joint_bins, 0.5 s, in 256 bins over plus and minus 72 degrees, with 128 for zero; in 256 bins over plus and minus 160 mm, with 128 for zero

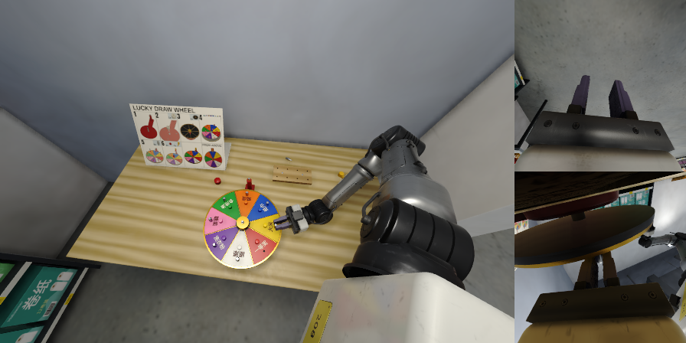R joints -4 76 -70 120 -127 -42 -22, 242 -260 80, 65 76 -8, -76 65 0, 12. L joints 79 74 -96 131 76 -79 -1, 360 330 187, 0 0 -100, -86 -51 0, 34. Torso joints 419. Base. Head -56 57. Camera 199 -59 736, 31 -46 -83, -83 -56 0

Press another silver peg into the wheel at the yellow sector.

128 126 128 125 127 128 129 1 128 128 128 128 128 128 128 92 128 128 128 128 128 128
